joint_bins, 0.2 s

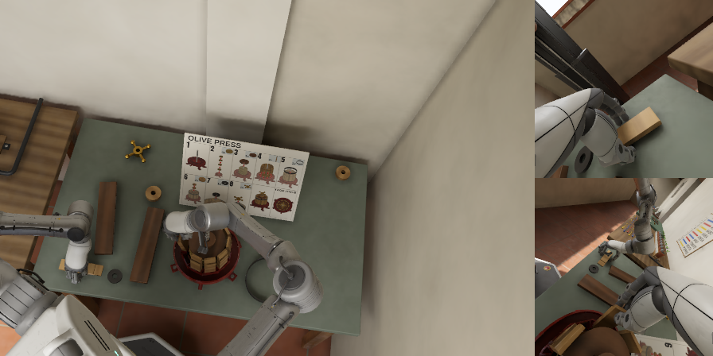R joints 98 32 -105 93 -46 36 118, 487 107 211, 7 -4 -100, -40 92 -6, 5, tips 16 37 134, 25 58 136, 7 59 135, -12 47 60. L joints 1 71 -34 134 90 -88 -103, 253 353 17, 0 -1 -100, 89 46 0, 48, tips 13 -19 134, 25 -83 136, 7 -83 135, -11 -43 71. Torso joints 759. Base. Camera 110 -270 1769, 41 16 -90, 56 -82 11

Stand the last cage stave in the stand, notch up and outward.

113 130 136 116 139 141 110 0 128 128 128 128 128 128 128 128 128 128 128 128 128 128 128 128 128 128 128 118 128 128 128 128 128 128 128 128 128 128 128 128 128 128 128 128
